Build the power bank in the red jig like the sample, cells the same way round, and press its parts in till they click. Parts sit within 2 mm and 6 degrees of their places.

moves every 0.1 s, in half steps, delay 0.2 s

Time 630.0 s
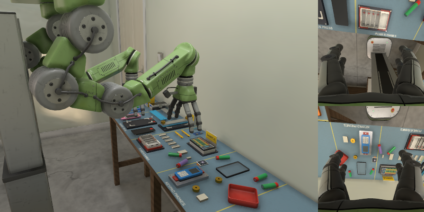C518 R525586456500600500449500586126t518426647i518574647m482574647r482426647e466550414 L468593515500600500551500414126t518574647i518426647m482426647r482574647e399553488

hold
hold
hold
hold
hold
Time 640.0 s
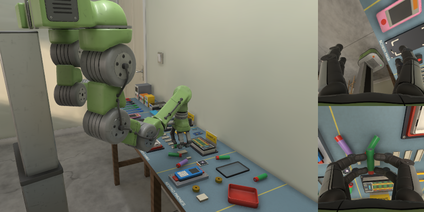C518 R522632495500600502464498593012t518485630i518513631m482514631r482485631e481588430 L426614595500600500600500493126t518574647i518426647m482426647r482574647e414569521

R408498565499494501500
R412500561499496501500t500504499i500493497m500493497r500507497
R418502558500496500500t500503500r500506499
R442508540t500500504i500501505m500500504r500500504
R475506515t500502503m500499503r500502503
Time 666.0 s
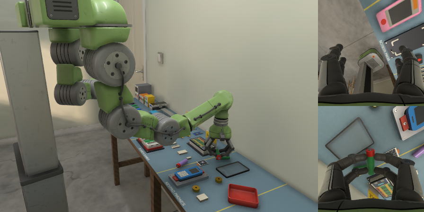C518 R563633473500600500400500507012t518485630i518514631m482514631r482485631e501582430 L426614595500600500600500493126t518574647i518426647m482426647r482574647e414570521

R448498534501462501500
R448500534501460501500
R449498535500462500500
R448498534499462501500
R446498535501462501500
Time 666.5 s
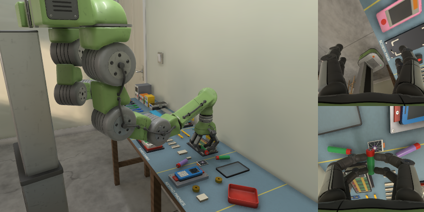C518 R549633483501600500404501471012t518485630i518514631m482514631r482485631e493583431 L426614595500600500600500493126t518574647i518426647m482426647r482574647e414570521

R448500534501462501500
R448498534500462500500
R448498534500460500500
R448498534501460501500
R448498534501462501500
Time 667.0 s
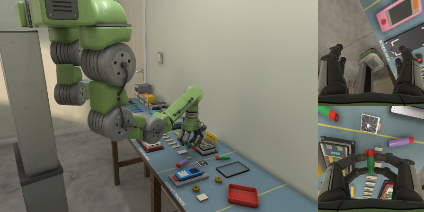C518 R537633492501600500418500442012t518485631i518514631m482514631r482485631e488583433 L426614595500600500600500493126t518574647i518426647m482426647r482574647e414570521

R448498534500462500500
R448498534500462500500
R448498534501460501500
R448498534501462501500
R448498534500462500500
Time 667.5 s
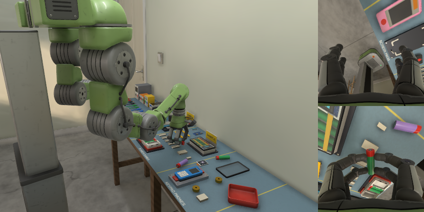C518 R521633503501600500447500415012t518485631i518514631m482514631r482485631e483582437 L426614595500600500600500493126t518574647i518426647m482426647r482574647e414570521

R449496535500462500500
R449498532501460501500
R448498534501460501500
R448498534500462500500
R448498534500462500500
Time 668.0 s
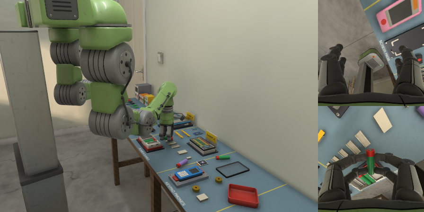C518 R508633512500600500481500402012t518485631i518514631m482514631r482485631e479581441 L426614595500600500600500493126t518574647i518426647m482426647r482574647e414570521

R448498534501462501500
R448498534501462501500
R448496534501462501500
R449500532501462501500
R451506531500464500500
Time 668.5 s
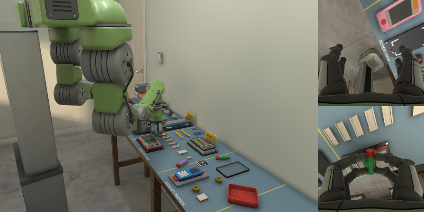C518 R494632522500600499516499401012t518485631i518514631m482514631r482485631e475578447 L426614595500600500600500493126t518574647i518426647m482426647r482574647e414570521

R463514523501472499500
R477520514503482500500
R487516505501490501500
hold
Ri500489493m500490495
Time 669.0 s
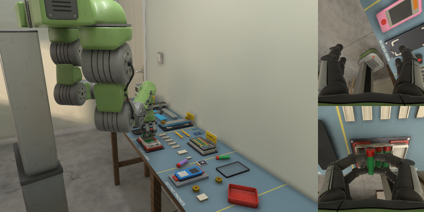C518 R484636529500600500541500409012t518485631i518514631m482514631r482485631e472577452 L426614595500600500600500493126t518574647i518426647m482426647r482574647e414570521

R500498497
hold
R501500496
R503502494
R501506496
R500508497
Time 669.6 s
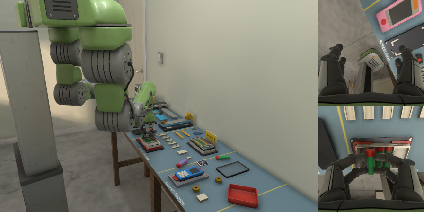C518 R484637529500600500541500409012t518485631i518514630m482514631r482485631e472577453 L426614595500600500600500493126t518574647i518426647m482426647r482574647e414570521

R500510497
R500510497
R500510497t500505497i500490493m500491496r500511494
R500506497t500502499i500495497m500496498r500505498
R500504497t500499500i500500501m500501500r500500501
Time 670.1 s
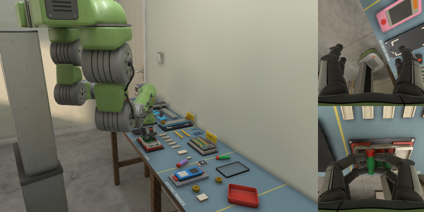C518 R484639529500600500541500409012t518485631i518514630m482514631r482485631e472578452 L426614595500600500600500493126t518574647i518426647m482426647r482574647e414570521

Ri500501500r500499500
Rt500498500i500502500m500502500r500498500
Rt500497500i500503500m500503500r500497500
Rt500497500i500505500m500505500r500496500
Rm500504500
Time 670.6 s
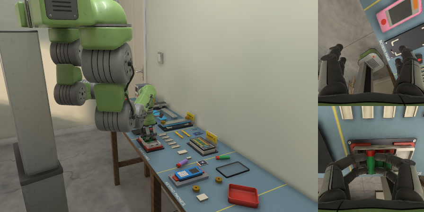C518 R484640529500600500541500409015t518484631i518515631m482515631r482484631e472579452 L426614595500600500600500493126t518574647i518426647m482426647r482574647e414570521

hold
Rm500502500
R501500496
hold
Rm500501501
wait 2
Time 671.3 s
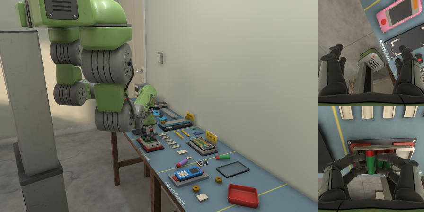C518 R484640529500600500541500409021t518481631i518518630m482519630r482481631e472579452 L426614595500600500600500493126t518574647i518426647m482426647r482574647e414570521

R498490496i500501501
R498482496t500503500i500498501m500498501r500504499
R500480497t500505500i500495500m500495500r500506499
R499486499m500494499r500506499
R499490499t500504500i500494500m500494500r500505500
Ri500495500m500495500r500505500
R500498497t500503500i500495500m500495500r500505500
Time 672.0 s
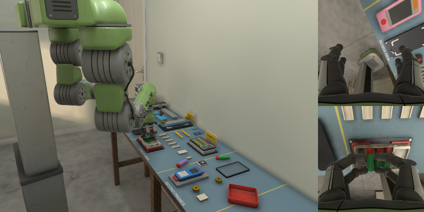C518 R484637529500600500541500409014t518485631i518515631m482515631r482486631e472578452 L426614595500600500600500493126t518574647i518426647m482426647r482574647e414570521

R500502497t500503500i500495500m500495500r500505500
R500506497t500504500i500495500m500495500r500505500
R500510497t500504500i500495500m500495500r500505500
R500512497t500504500
R500512497t500504500
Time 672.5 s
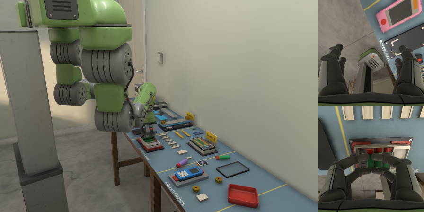C518 R484637529500600500541500409002t518490631i518508631m482508631r482493631e472578452 L426614595500600500600500493126t518574647i518426647m482426647r482574647e414570521

R500516497t500502498i500495497m500495497r500505497
R500520497t500504497i500491495m500490495r500509495
Rt500506496i500488493m500487493r500512493
hold
hold
